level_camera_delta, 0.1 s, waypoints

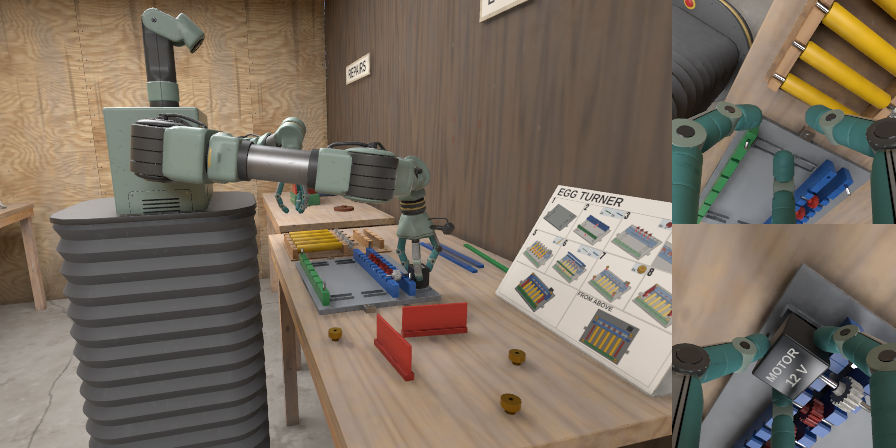R 203 329 989, 14 99 7, -95 15 -27, 40, tips 0 -21 145, 27 18 148, -27 14 148. L -137 224 1314, 0 100 0, 26 0 97, 39, tips 0 27 146, 24 -14 147, -24 -14 146. Base. Camera 387, 0 21 98, 100 2 0

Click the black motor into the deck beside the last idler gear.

R500504501501494500486t500503498i485494495m516496495 L500500500500500500499t500500500i500500500m500500500 B500499500
